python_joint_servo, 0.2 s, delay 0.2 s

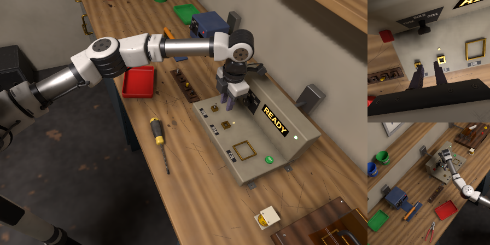R joints 28 103 85 50 85 98 147, 644 -544 111, 3 -6 -100, -72 -69 2, 26. Torso joints 593. Camera 94 -543 677, 59 15 -80, 34 -94 8
arm.servo_j([0.482, 1.789, 1.479, 0.871, 1.478, 1.717, 2.574])
arm.gripper.move(0.026)
torso.move(0.593)

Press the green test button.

arm.servo_j([0.609, 1.786, 1.505, 0.894, 1.579, 1.524, 2.508])
